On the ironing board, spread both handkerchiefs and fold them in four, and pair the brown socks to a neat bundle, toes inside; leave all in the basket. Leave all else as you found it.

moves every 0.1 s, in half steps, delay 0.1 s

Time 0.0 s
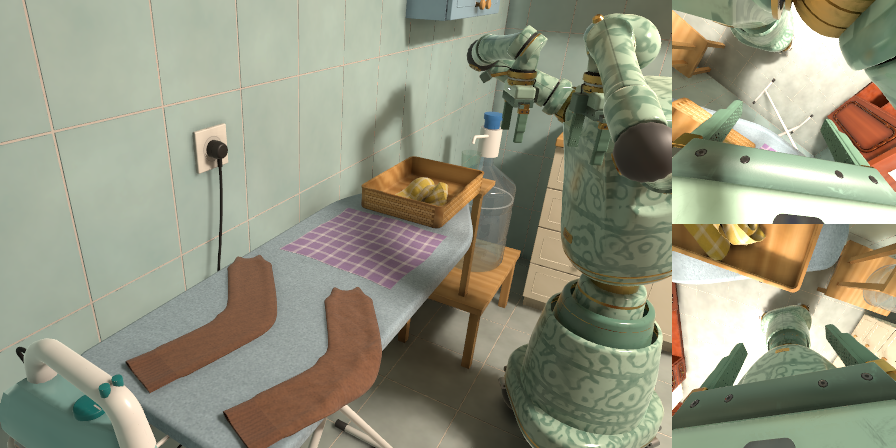C526 R618592571500600500503500600110e611552642 L632583504500600501497501400110e625560440

hold
R502496499 L502496499
R503486501e510478502 L503486501e510484498
R504472500e520460504 L504474500e520466495
R504460500e524448505 L506462499501500502500e524456494
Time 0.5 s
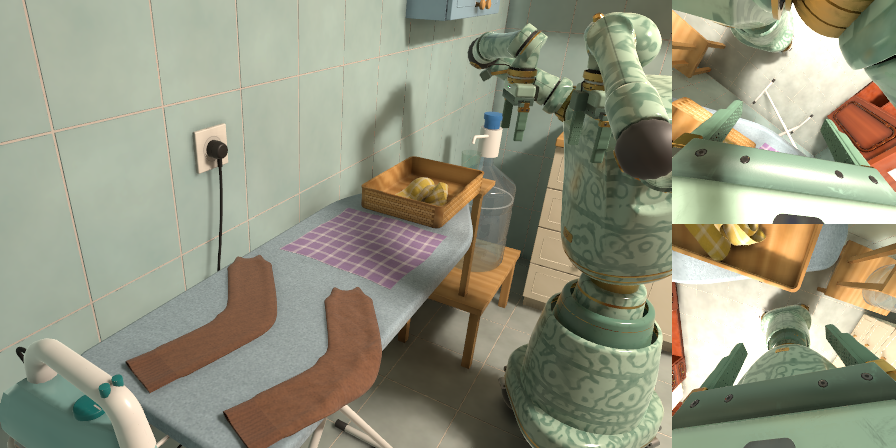C526 R618590571500600500503500600110e612550642 L632581504500600501497501400110e625559440

R504454500499500503500e526444504 L504454500e524450496
R503446501e528438503 L501444502e525442497
R501444502e527438501 L501444502e526442499
R500454500e522448499 L502454499e521450497
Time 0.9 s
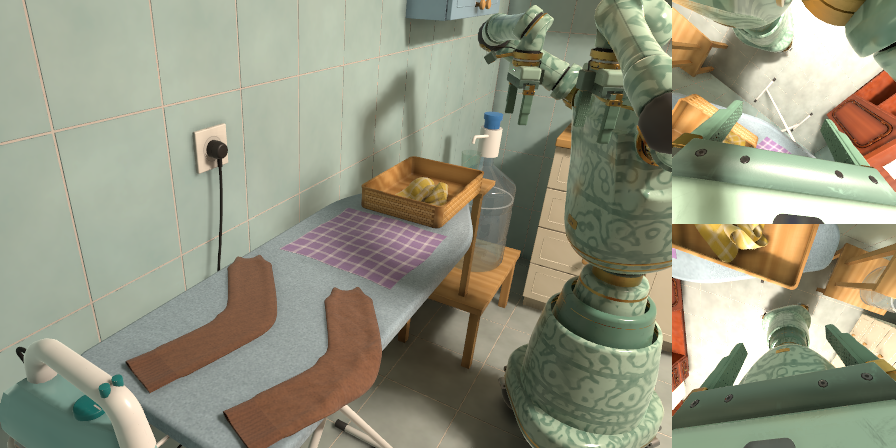C526 R619579571499600500503500600110e617538643 L633571505499600501497501400110e631548439

R502456499e519452498 L502456499e519454498
R500458500e517454499 L500458500e517456499
R501458502e517454499 L501458502e515454500
R501458502e515452500 L501458502e515454500
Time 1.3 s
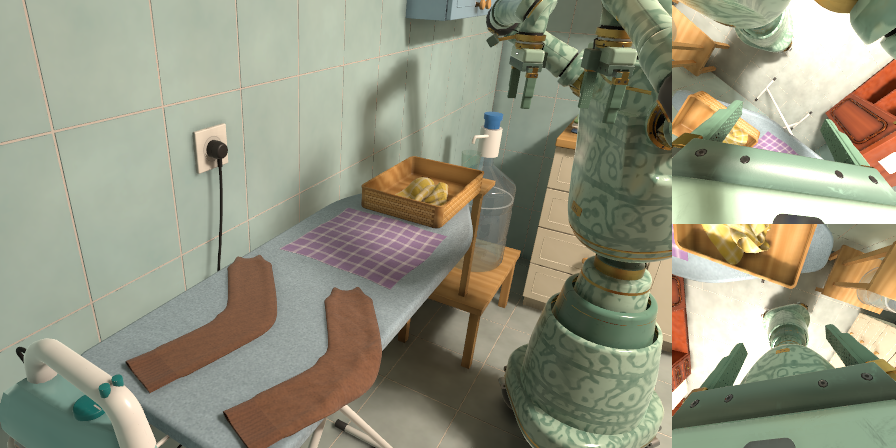C526 R619570571499600500503500600110e622527643 L633561504499600501497501400110e635538439

R500458500e517450499 L500456500e517452499
R500458500e514454498 L500458500e515454500
R500456500e514454498 L500456500e515454500
R500458500e514454498 L500458500e513454501
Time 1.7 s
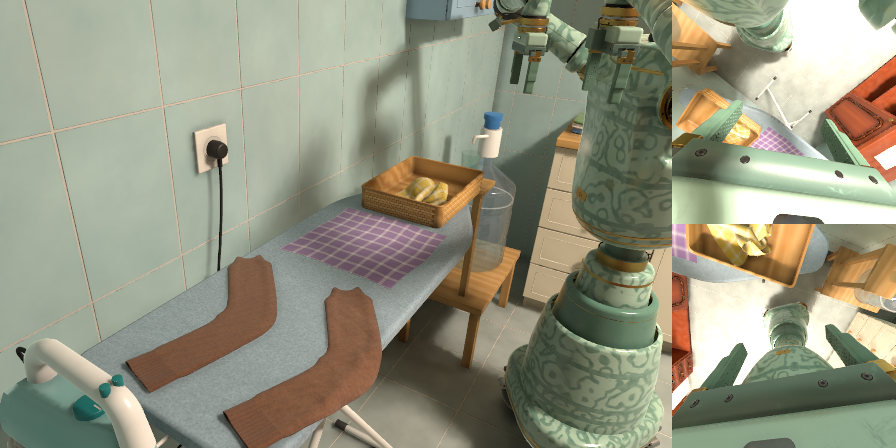C526 R618561571499600500503500600110e625517643 L633552504499600501497501400110e638528439

R500458500e514454496 L500456500e513454501
R500460500e512456497 L500460500e513456501
R500462500e512456497 L500462500e511456500
R500464500e510456498 L500464500e511458500
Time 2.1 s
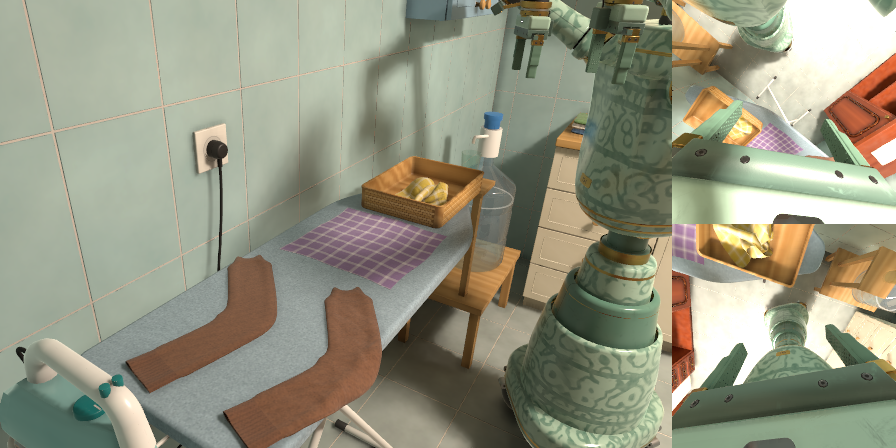C526 R618552571499600500503500600110e628507643 L632543504499600501497501400110e641518439

R500470500499500498500e508460499 L498470501e510460498
R500482500 L498482501e506474499
Le503490501
R498500501
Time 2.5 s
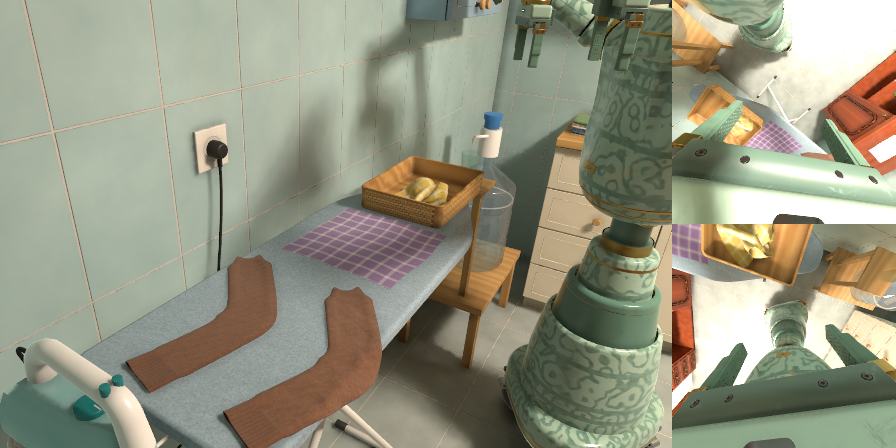C526 R618547571500600500503500600110e630499643 L632538504499600501497501400110e643510438

hold
L503496501500500500500
hold
hold
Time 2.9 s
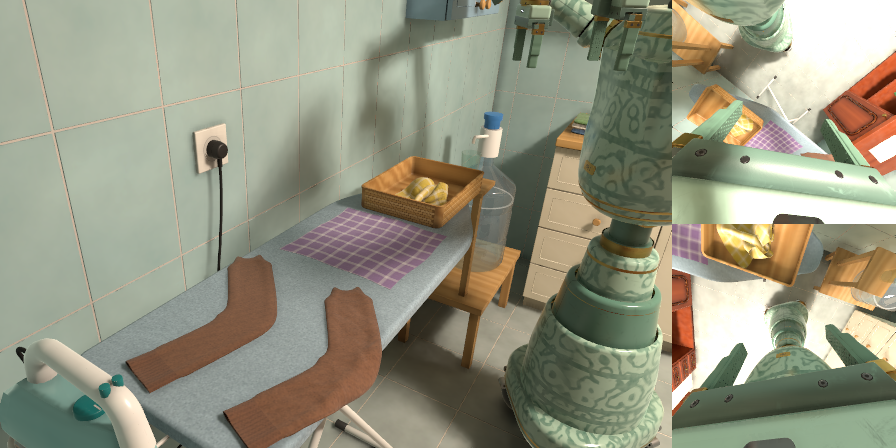C526 R618547571500600500503500600110e630499643 L632538505500600501497501400110e643510438

L500500500
L500502504502498499500
L500504509505496498500
L498508514508496494500e500506496
L497510519512494492500e500508496
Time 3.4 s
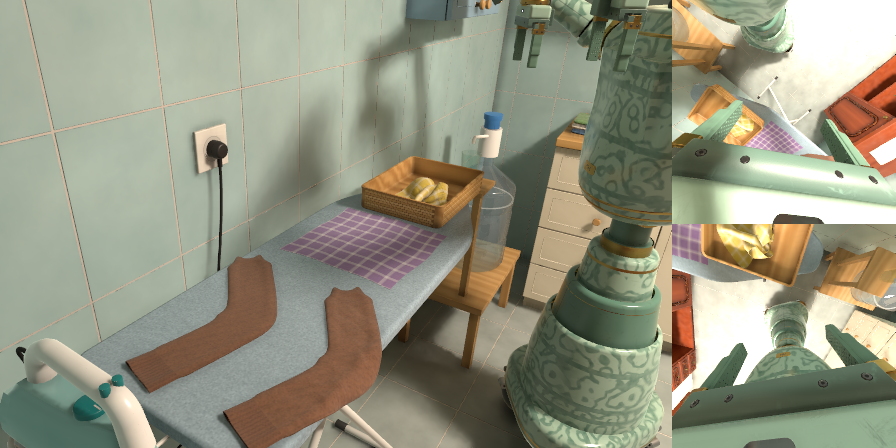C526 R618547571500600500503500600110e630499643 L632539505500600503498503400110e642511439

L497510523514492492500e496510500
L500512529517490490500e497514497
L500514535521486488500e496520495
L501514541524482485500e496520495
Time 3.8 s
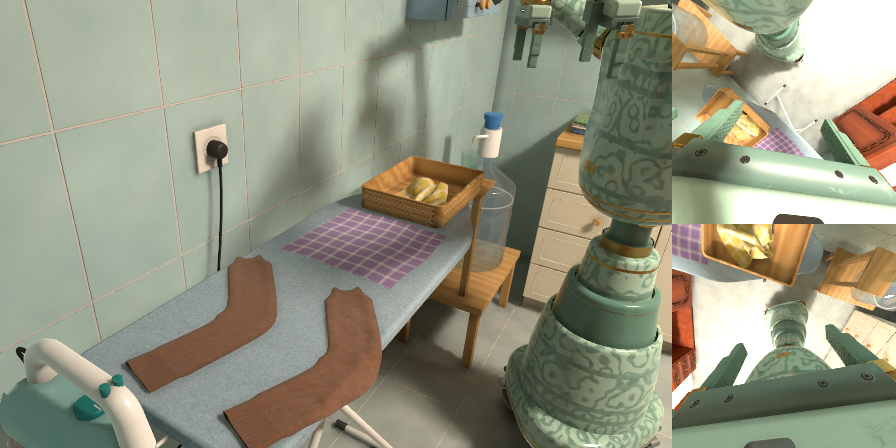C526 R618547571500600500503500600110e630499643 L631542510506599513504513401110e642513438

L502512548526480480500e495522494
L504508553531476475500e496524495
L505502559533472470500e497526493
L502496563535466465500e495532494
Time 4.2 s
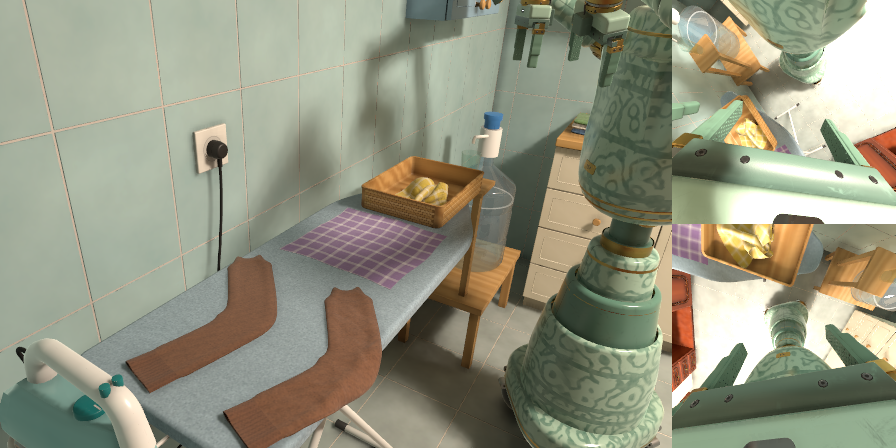C526 R618547571500600500503500600110e630499643 L631544520517593533522529407110e641518437

L500490568538462459500e499532492
L496482570540456451500e502530490
L489472569540452442500e499534494
L479462565539448436500e499538494
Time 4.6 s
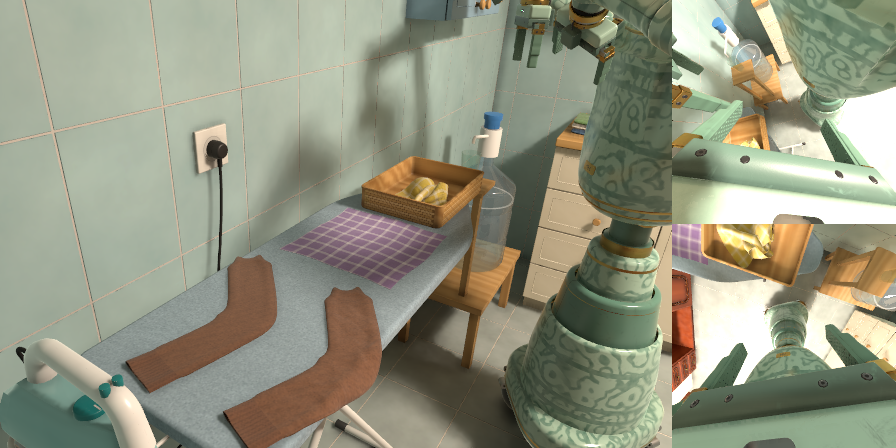C526 R618547571500600500503500600110e630499643 L631543535528573562556540428110e640524436

L464456560540446429500e502540490
L447454553542444422500e502538495
L429456543541442416500e504536494
L413460531540440409500e506536493
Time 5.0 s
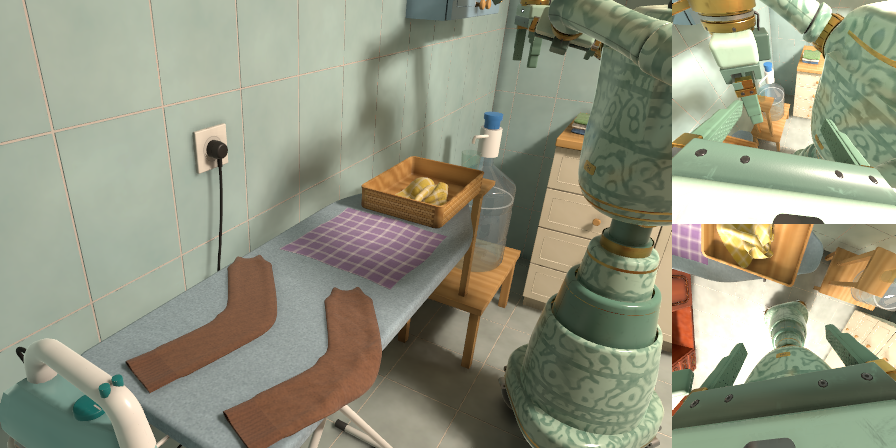C526 R618547571500600500503500600110e630499643 L624534547526536590593515467110e640531435

L396472516539440408500e505534496
L381492503538440408500e502532499
L371518490535438407500e502530499
L365546478531436407500
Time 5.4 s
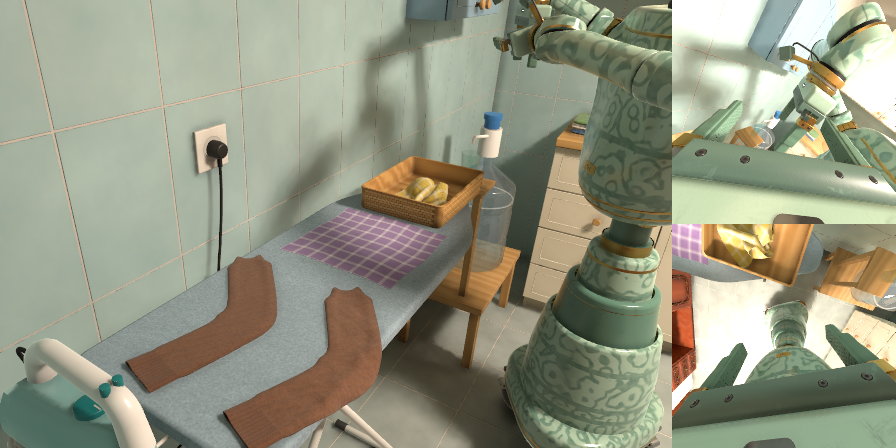C526 R618547571500600500503500600110e630499643 L602529551495500600589455505110e640538434

L366572466524436408500
L378596458517436411500e493520508
L396612455510440416500e491518509
L419622451503444420500e489512509
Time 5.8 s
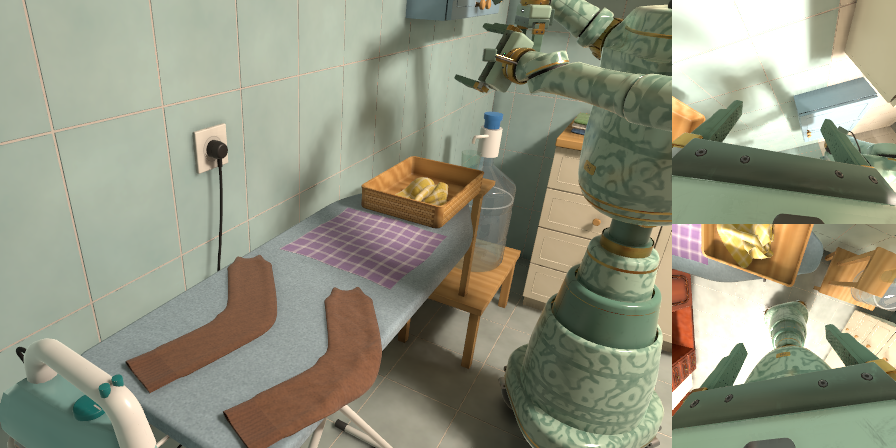C526 R618547571500600500503500600110e630499643 L575543544449501586535409521110e639543435

L440620450499450424500e486508513
L458616451493454426500e481502517
L476610452490456430500e481504517
L491600451488458435500e481504517
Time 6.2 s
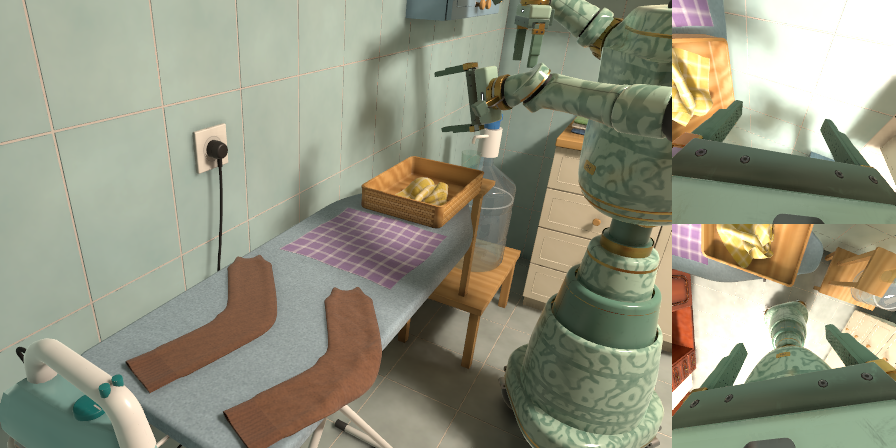C526 R618547571500600500503500600110e630499643 L561569533430536562472407522110e636545438

L505590447485460437500e483504516
L517580444484464439500e485504516
L528568446481470443500e487504515
L536558449479474448500e487504515
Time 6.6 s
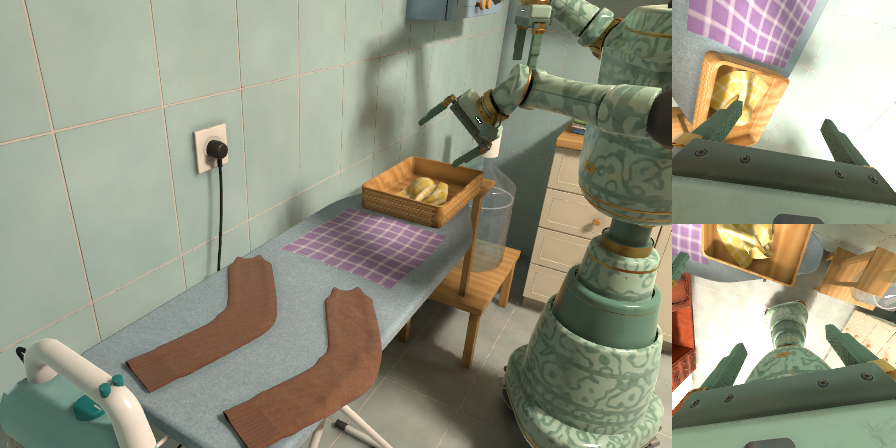C526 R618547571500600500503500600110e630499643 L562589522441571537428432515110e633546441

L540544451479478454500e490504511
L541532455481484458500e490504511
L542522461483488462500e492506510
L539516465484490465500e492504510
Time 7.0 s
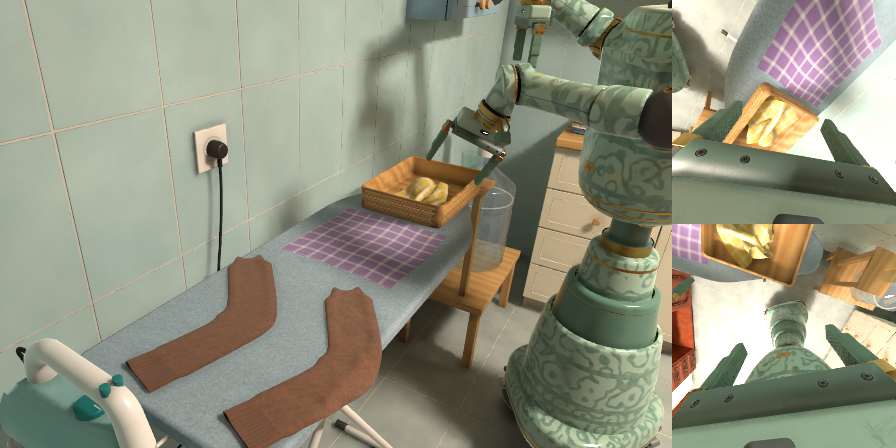C526 R618547571500600500503500600110e630499643 L570599511465592518407463508110e631548443

L536510468485494472500e493506510
L532506474487496475500e494506507
L528504479489498476500e494504507
L525502482491500480500e494504507
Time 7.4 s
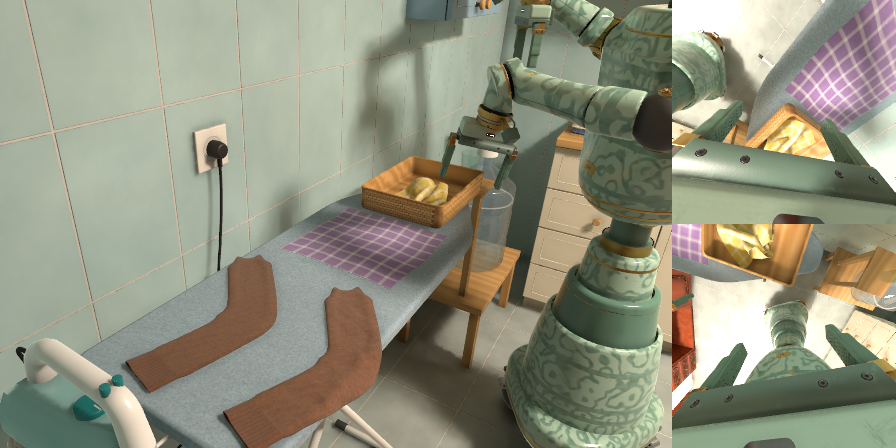C526 R618547571500600500503500600110e630499643 L578601505485599507401485506110e630549445

L519498485493500485500e499506503
L517498488493500490500e497502503
L512498492496500491500e497500503
L506500495498502495500
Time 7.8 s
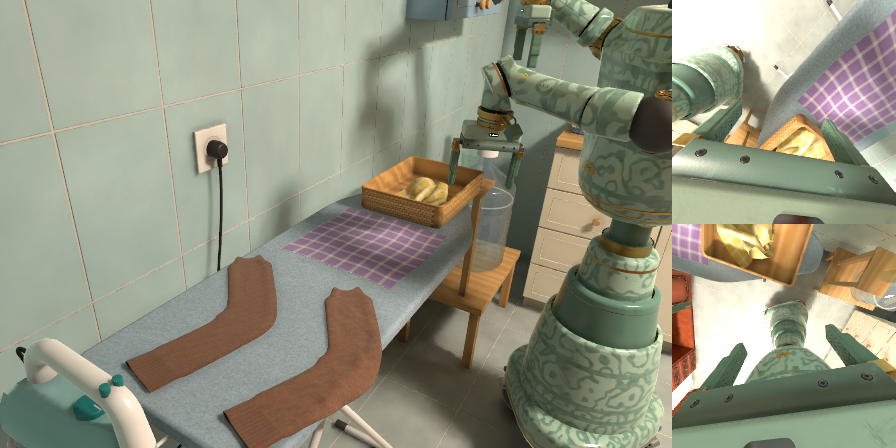C526 R618547571500600500503500600110e630499643 L582602501497600501400497506110e630550446

L504500498
L502500499499500498500
L502498499
hold
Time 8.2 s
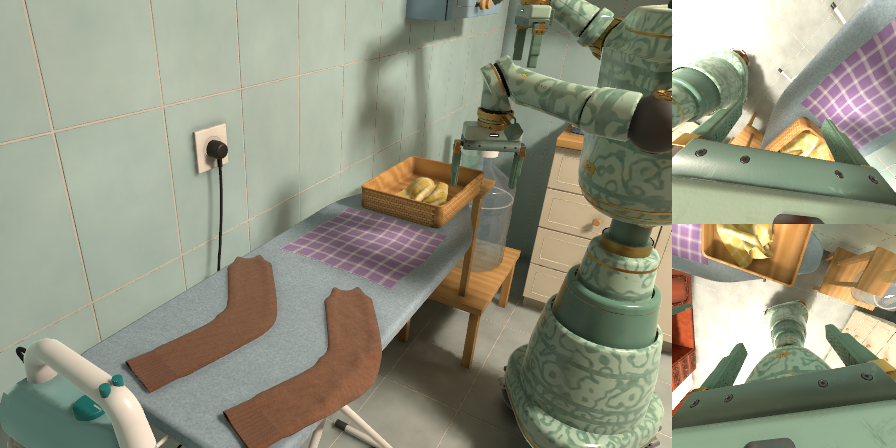C526 R618547571500600500503500600110e630499643 L583602501500600500400500507110e629550446

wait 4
L503498501
hold
hold
hold
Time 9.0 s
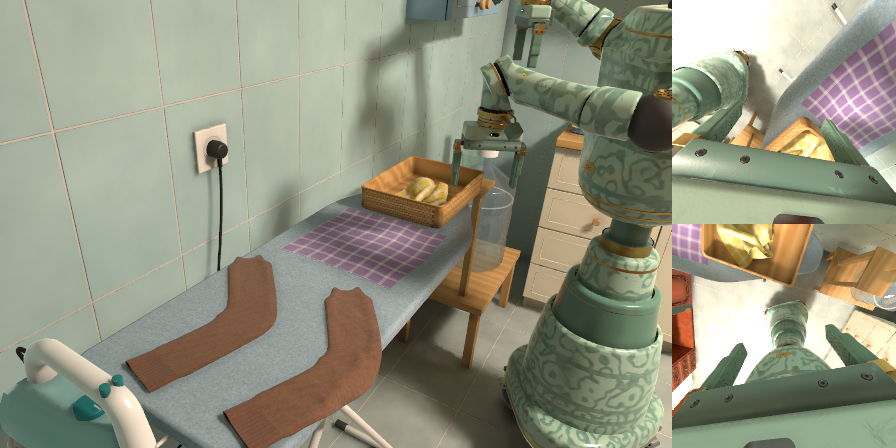C526 R618547571500600500503500600110e630499643 L583601501500600500400500506110e629549446

hold
R503500497499500498500
R507504490496502495500e499500498
R508508483492504493500e499500498
R512510477489506490500e494508496
R516514468484508485500e493512499
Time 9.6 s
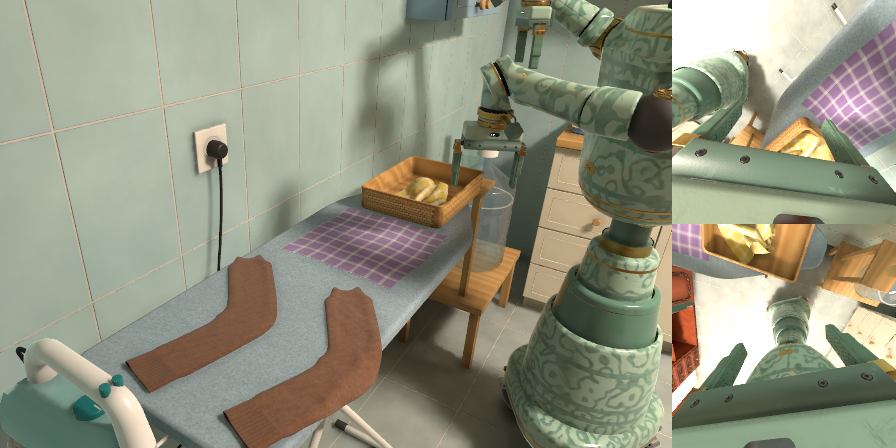C526 R619548569503600497505503600110e630499643 L583601501500600500400500506110e629549446

R519516460481512482500e492512497
R523514454479516477500e490516498
R526510446474520472500e488520497
R527508437473524468500e488520497
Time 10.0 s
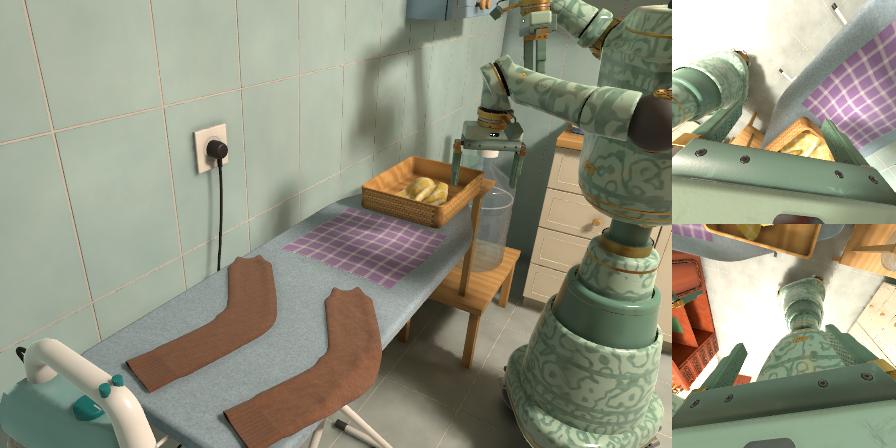C526 R623551561516597483515514598110e628502642 L583601501500600500400500506110e629549446

R528504430470530463500e488522497
R525496423468536458500e486528498
R518488419467542451500e486528498
R509480417466550445500e485532496 L500498500
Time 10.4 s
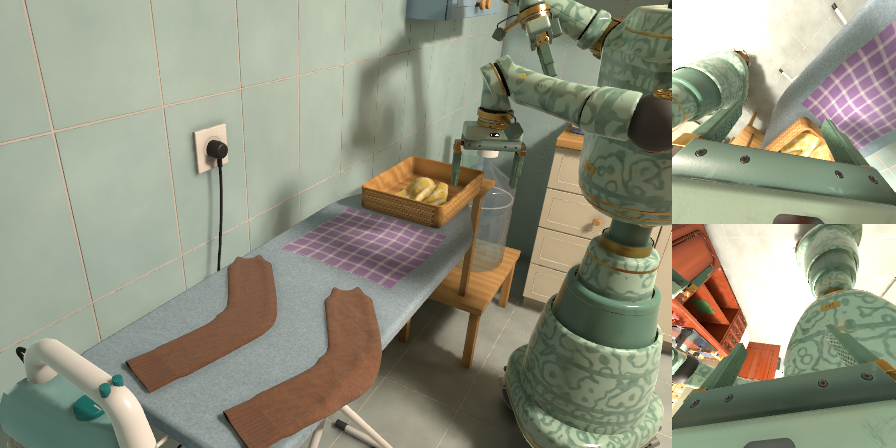C526 R628552546534584459541526588110e625507641 L583601501500600500400500506110e629550446

R496474414468556440500e487532499
R477470416471562432500e486536498
R456470421473568426500e486538498
R433478429478574422500e487536495
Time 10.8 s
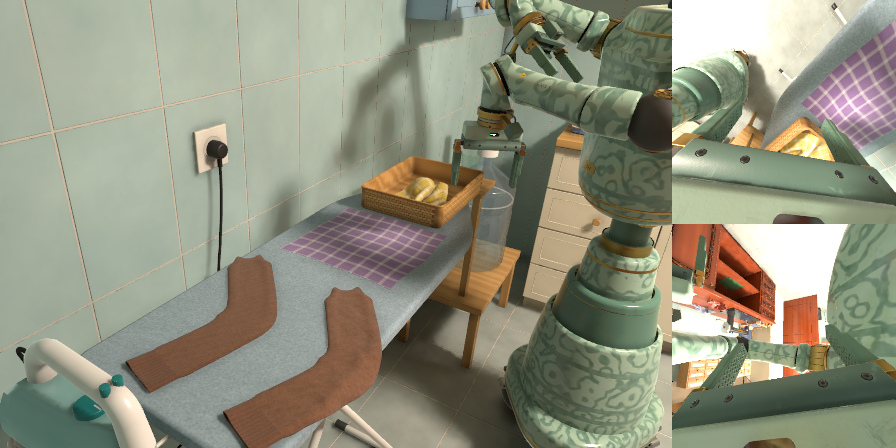C526 R628547528542555428580515558110e622513639 L583601501500600500400500506110e629549446

R412488441481580419500e488540497
R391508457485584414500e487542495
R375532475488586411500e489540494
R368560494492588409500
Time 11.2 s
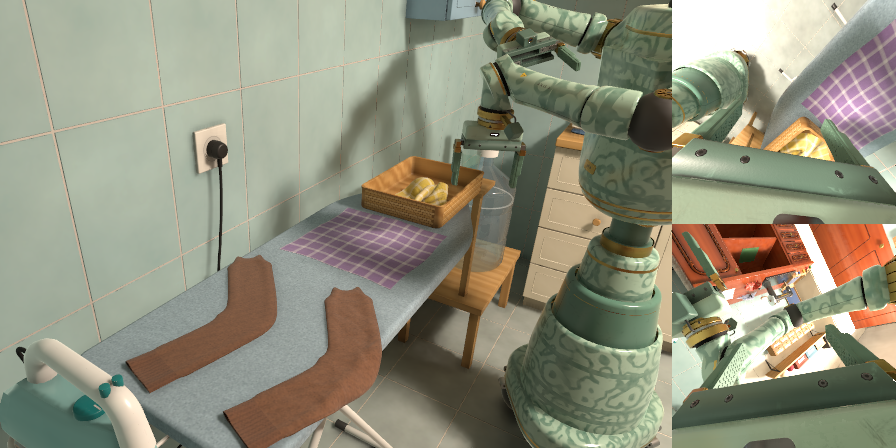C526 R610545515517525405593464507110e619520638 L583601501500600500400500506110e629549446

R372584514498590409500
R389594526499588410500
R416594532501584414500
R447584528503578420500e492516473
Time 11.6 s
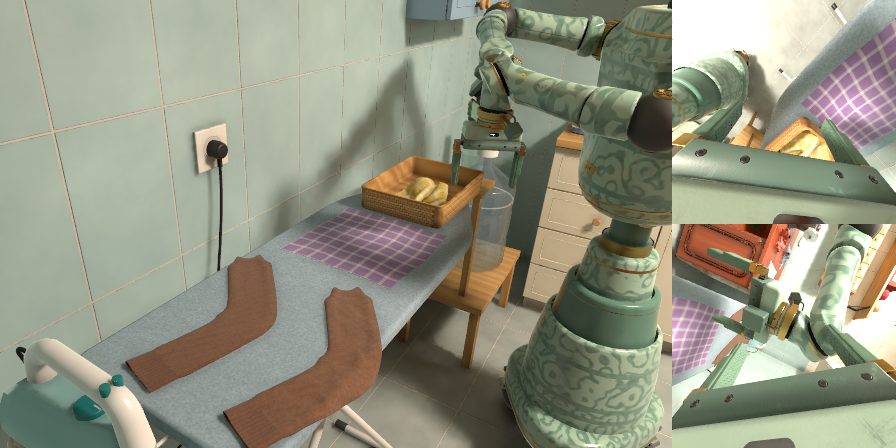C526 R584561516471527408539416463110e617529636 L583601501500600500400500506110e629549446

R476574524506570425500e492510468
R502568523508564431500e493504466
R522568525512558433500e494504468
R537566529516554438500e495506469
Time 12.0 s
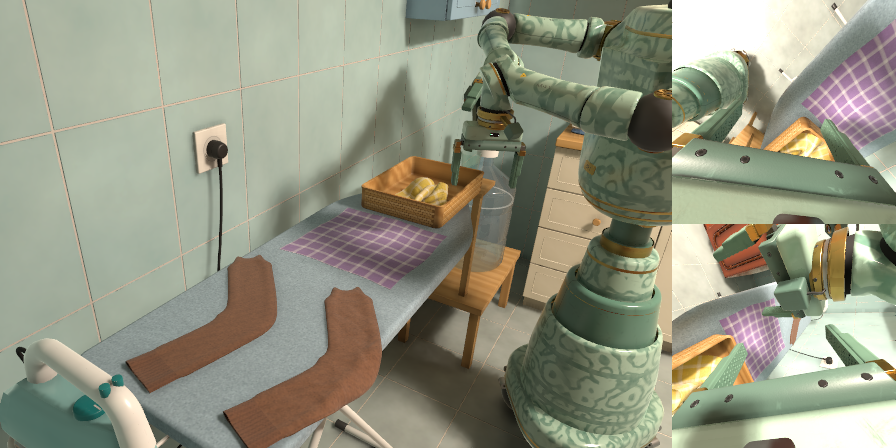C526 R577577522451554431467416457110e616531630 L583601501500600500400500506110e629549446

R545562537520552443500e496506471
R543554546524550445500e497508473
R531544559524546452500e498516486
R518536569525542458500e499524498
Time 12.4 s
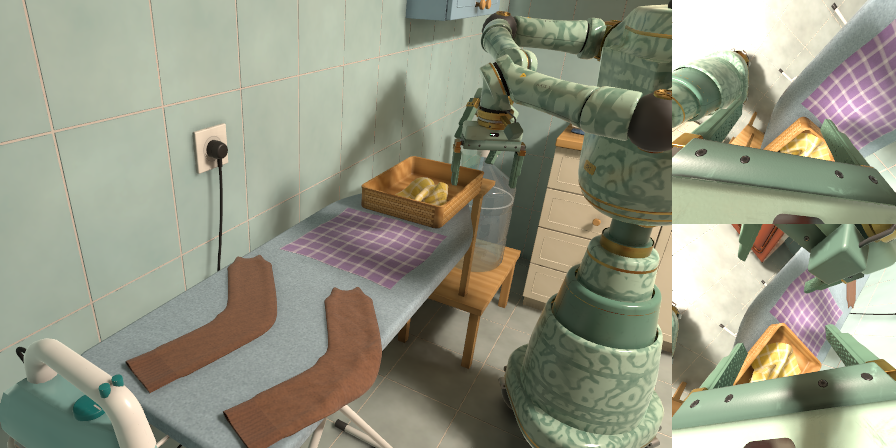C526 R585591530459582459422446470110e615533624 L583601501500600500400500506110e629549446

R505528574523540463500e500530504
R498522573520534467500e500532511
R498518569517528470500e501530513
R498516564517524475500e502530510
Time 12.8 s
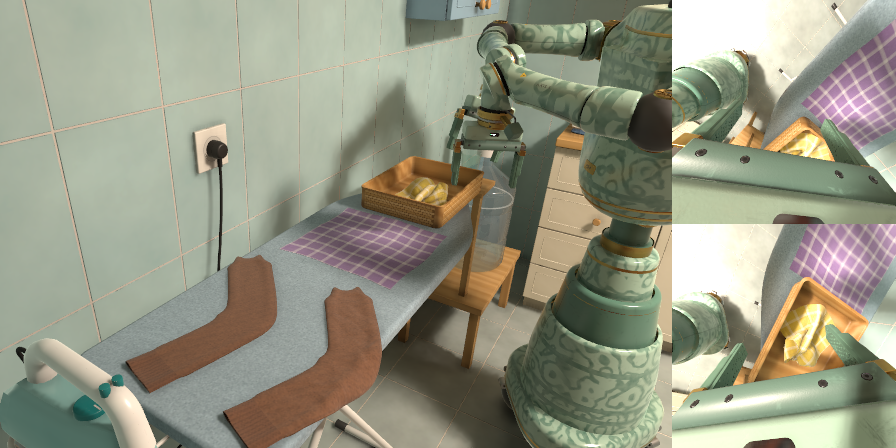C526 R587597545477596483404474489110e615539625 L583601501500600500400500506110e629549446

R500512557514520478500e503526512
R503510549512516479500e503520512
R503508540510512482500e502514510
R503506531508508488500e502514505
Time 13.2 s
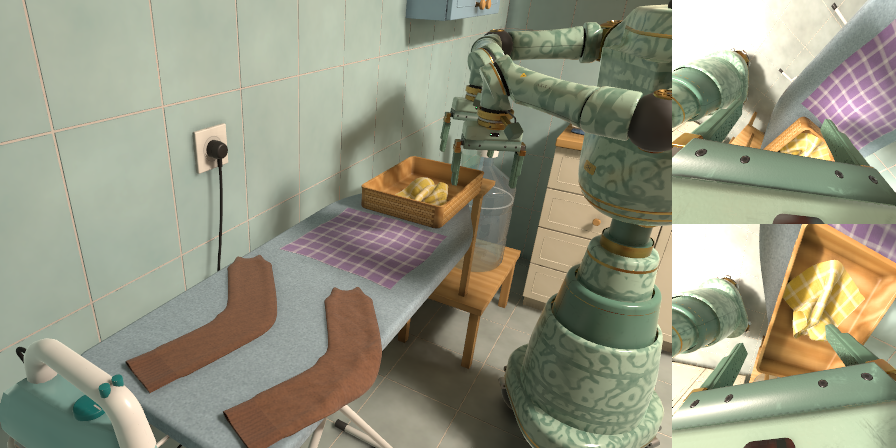C526 R587600557492600495400492502110e615545628 L583601501500600500400500506110e629550446

R504504523505506491500e502512505
R504502514504504494500e501506502
R502502505
R501500502
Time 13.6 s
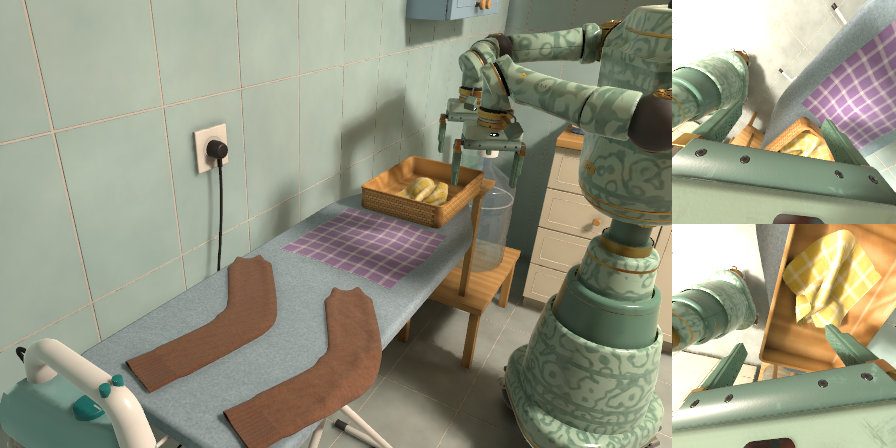C526 R587601562500600500400500506110e616547629 L583601501500600500400500506110e629550446

hold
hold
hold
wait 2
B502505497
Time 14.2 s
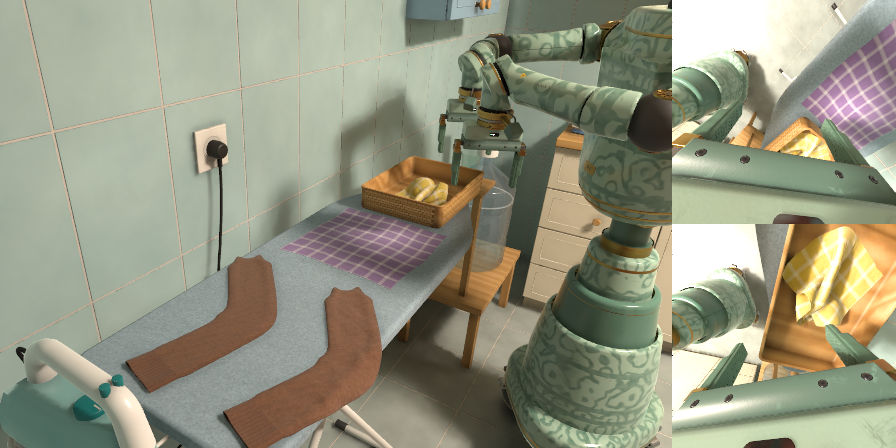C526 R587602562500600500400500506110e616547629 L583601501500600500400500506110e629550446

B504513491
B507522485
B511530480
B514538474
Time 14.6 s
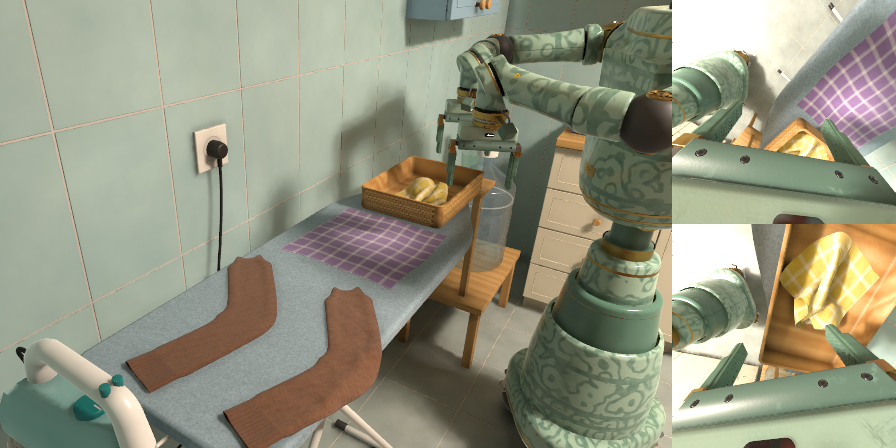C526 R585601559500600500400500509110e616547626 L579601498500600500400500510110e625550443

B516545469
B519551465
B521556462
B522560459
